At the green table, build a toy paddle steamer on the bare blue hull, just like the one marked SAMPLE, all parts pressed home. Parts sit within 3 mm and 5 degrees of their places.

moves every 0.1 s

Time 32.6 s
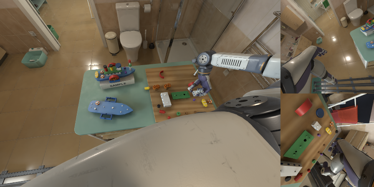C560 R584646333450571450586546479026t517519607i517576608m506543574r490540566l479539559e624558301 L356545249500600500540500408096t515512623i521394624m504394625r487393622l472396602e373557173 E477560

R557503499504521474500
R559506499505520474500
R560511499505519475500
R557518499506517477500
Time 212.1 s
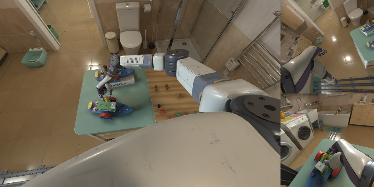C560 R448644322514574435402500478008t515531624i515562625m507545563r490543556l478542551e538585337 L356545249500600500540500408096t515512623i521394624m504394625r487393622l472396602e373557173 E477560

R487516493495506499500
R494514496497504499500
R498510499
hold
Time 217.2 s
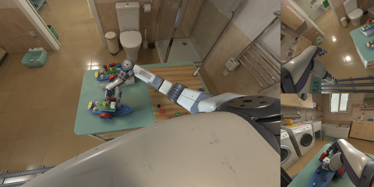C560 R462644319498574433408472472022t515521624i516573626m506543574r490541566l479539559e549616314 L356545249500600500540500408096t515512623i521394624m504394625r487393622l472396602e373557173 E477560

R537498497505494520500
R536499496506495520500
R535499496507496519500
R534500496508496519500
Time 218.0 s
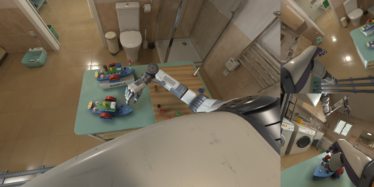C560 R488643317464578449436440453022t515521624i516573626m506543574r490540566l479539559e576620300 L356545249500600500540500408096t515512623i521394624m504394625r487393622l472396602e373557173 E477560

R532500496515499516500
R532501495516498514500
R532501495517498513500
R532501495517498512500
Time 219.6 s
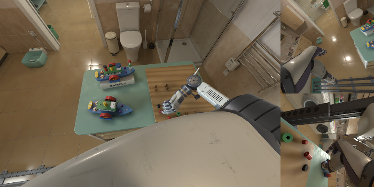C560 R535655314431571509477490403022t515521624i516573626m506543574r490540566l479539559e614605268 L356545249500600500540500408096t515512623i521394624m504394625r487393622l472396602e373557173 E477560

R509523499509495500500
R504519499506496500500
R501515500504497499500
R500508500
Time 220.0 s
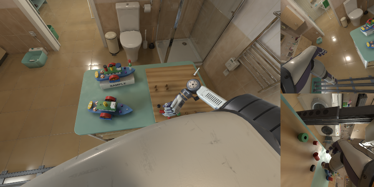C560 R538662313430570512483499401022t515521624i516573626m506543574r490540566l479539559e613606267 L356545249500600500540500408096t515512623i521394624m504394625r487393622l472396602e373557173 E477560

hold
R500500500
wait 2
R500503500
R500507501
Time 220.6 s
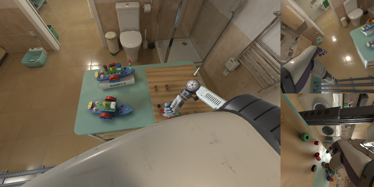C560 R538663313430571512483500401022t515521624i516573626m506543574r490540566l479539559e613606267 L356545249500600500540500408096t515512623i521394624m504394625r487393622l472396602e373557173 E477560

R500512501
R500514501
R501515500
R500513500t500504500i499495500
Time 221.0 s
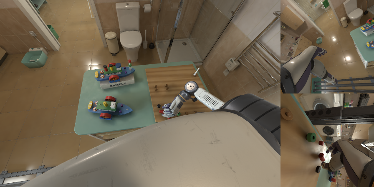C560 R538668314430571512483500401022t515521624i516573626m506543574r490540566l479539559e611608267 L356545249500600500540500408096t515512623i521394624m504394625r487393622l472396602e373557173 E477560

R500511500
R500508500t500504500i500495500
Rt500504500i500494500
Ri500494500
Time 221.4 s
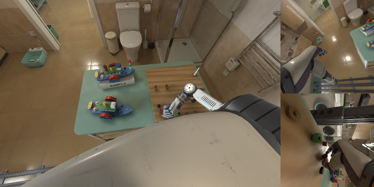C560 R538672314430571512483500401015t515526624i515567626m506543574r490540566l479539559e610609267 L356545249500600500540500408096t515512623i521394624m504394625r487393622l472396602e373557173 E477560

Rt500503500i500494500
Rt500504500i501494500
Ri501494500
Rt500501500i500497499
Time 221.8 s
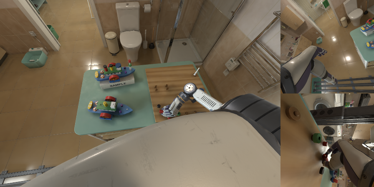C560 R538672314430571512483500401010t515528624i516562626m506543574r490540566l479539559e610609267 L356545249500600500540500408096t515512623i521394624m504394625r487393622l472396602e373557173 E477560

Rt501506498i501492497m500500499r500500499
Rt501512496i502487495m500500497r500500497l500500497
Rt502517495i503485495
R500497500m500500497r500500497
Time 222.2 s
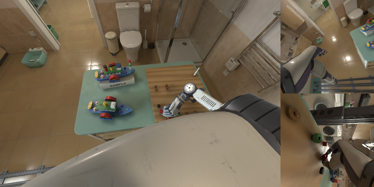C560 R538672314430571512483500401008t515529624i516560625m506543572r490540564l479540557e610609267 L356545249500600500540500408096t515512623i521394624m504394625r487393622l472396602e373557173 E477560

R500491500t501516496m500500497r500500497l501501498
R500482500500501499500i502485495m500500497r500500497l501501498
R498472500499503496500m500500497r500500497l501501498
R494462500498505493500m500500497r500500497l500500498
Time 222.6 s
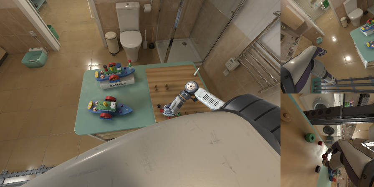C560 R538667314431571513482500402008t515529624i517560626m506543569r490540561l479540555e613607267 L356545249500600500540500408096t515512623i521394624m504394625r487393622l472396602e373557173 E477560

R489452500497508489500
R481450501496511487500m500500497r500501497l500500498
R474452501496513485500
R467460502495513485500t502515495m500500497l500501498
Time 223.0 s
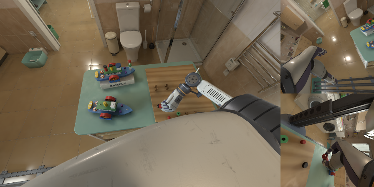C560 R532648314447583517469500405008t515529624i517560626m506544565r490541557l479541552e616602272 L356545249500600500540500408096t515512623i521394624m504394625r487393622l472396602e373557173 E477560

R463466503494513485500
R460474504493514486500m500501498r499501499
R460480504492514486500
R458485504491514486500e457524540
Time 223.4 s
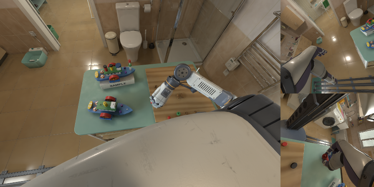C560 R520638315465592518455501411008t515529624i517560626m506544563r490541557l478541551e608606287 L356545249500600500540500408096t515512623i521394624m504394625r487393622l472396602e373557173 E477560

R458488504491513486500t503515496r500502499e451524538
R458492504490513486500e447522534
R459494504490514487500
R459496504489514487500
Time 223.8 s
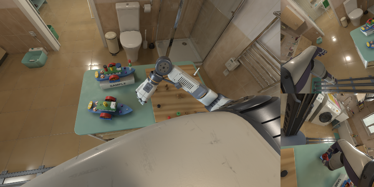C560 R503634316489599509438500422008t516529624i517560626m506545563r490543556l478541551e588614300 L356545249500600500540500408096t515512623i521394624m504394625r487393622l472396602e373557173 E477560

R460498504489514488500
R460499504488513489500e454504523
R461500505488513489500e460497524
R460500505487513489500e460496522
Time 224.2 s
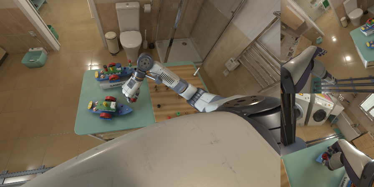C560 R488633317506600494425500434008t516529624i517560626m506545563r490543556l478541551e570616310 L356545249500600500540500408096t515512623i521394624m504394625r487393622l472396602e373557173 E477560

R460500506487513490500
R460501505487513491500
R459501506487514492500
R458502506486514492500
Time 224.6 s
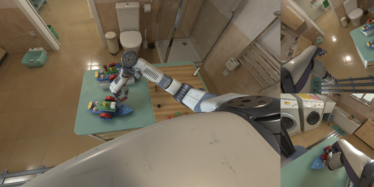C560 R473634318516595474415500448008t516529624i517560626m506545563r490543556l478541551e553615315 L356545249500600500540500408096t515512623i521394624m504394625r487393622l472396602e373557173 E477560

R457502506486514493500
R456504505485513494500e465490509
R454506506485513494500e469484514
R453509507485513495500e468483513
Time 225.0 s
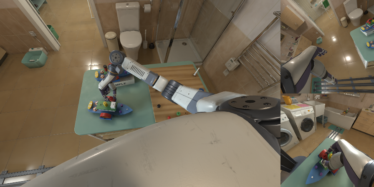C560 R456635319519586453407500464008t516529624i517560626m506545563r490543556l478541551e539612318 L356545249500600500540500408096t515512623i521394624m504394625r487393622l472396602e373557173 E477560

R453511507486513496500e463487504
R456516505487512497500
R462520504489510498500
R472524503492507499500
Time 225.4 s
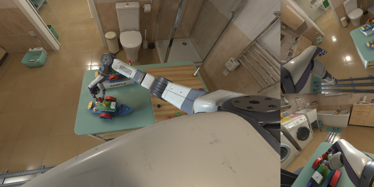C560 R440639321516576437403501477008t516529624i517560626m506545563r490543556l478541551e524607318 L356545249500600500540500408096t515512623i521394624m504394625r487393622l472396602e373557173 E477560

R482525503494506499500
R492523501e491497499
R498517501499502500500e498497502
R500510501e501498503
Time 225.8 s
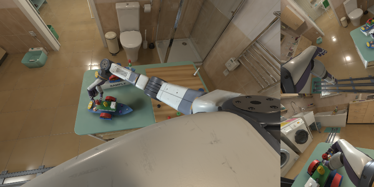C560 R434648321512571430401501483008t516529624i517560626m506545563r490543556l478541551e519605317 L356545249500600500540500408096t515512623i521394624m504394625r487393622l472396602e374557173 E477560

hold
R500502500
hold
hold
